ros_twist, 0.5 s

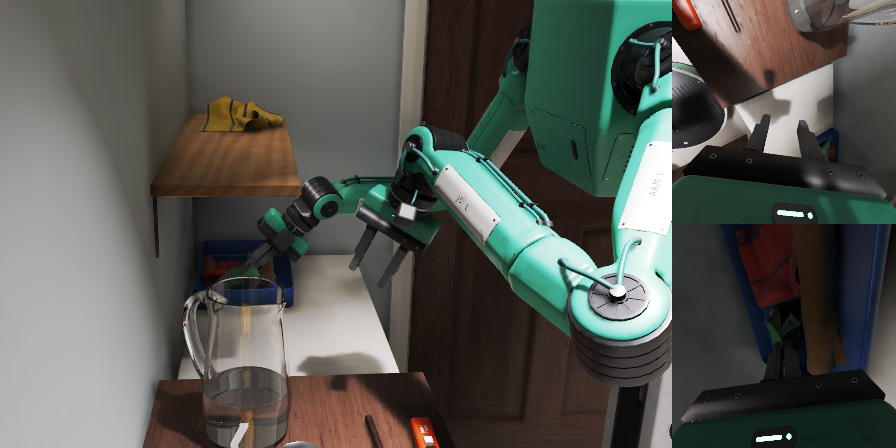R 657 -305 66, 70 0 -71, -71 0 -70, 3. L 472 142 222, 37 -21 -91, 81 -41 42, 40. Base. Camera 639 1175 618, -10 -95 -30, -99 10 2

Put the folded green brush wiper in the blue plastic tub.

right_twist: {linear: {x: -0.009, y: 0.001, z: -0.005}, angular: {x: 0.00, y: 0.05, z: 0.00}}
right_gripper: {position: 0.004}
left_twist: {linear: {x: 0.000, y: 0.000, z: 0.000}, angular: {x: 0.00, y: 0.00, z: 0.00}}
left_gripper: {position: 0.040}
cmd_vel: {linear: {x: 0.000, y: 0.000}, angular: {z: 0.000}}
